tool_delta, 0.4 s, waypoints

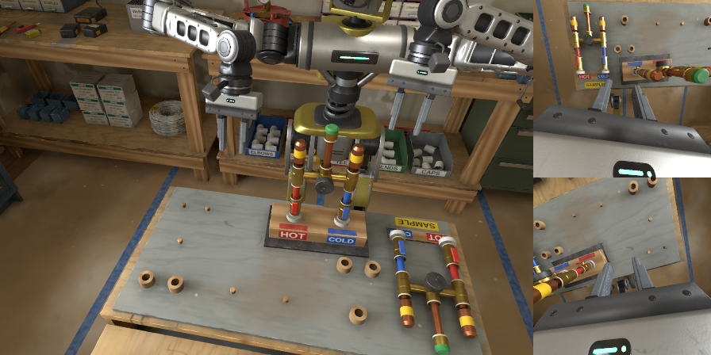R -73 475 624, -7 96 -28, -97 0 25, 35. L 276 391 582, -11 96 -26, -91 0 41, 36. Base. Camera 739, 0 67 74, 100 0 0

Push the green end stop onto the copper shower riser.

R500500500500500500500 L482455508502501495500 B500500500
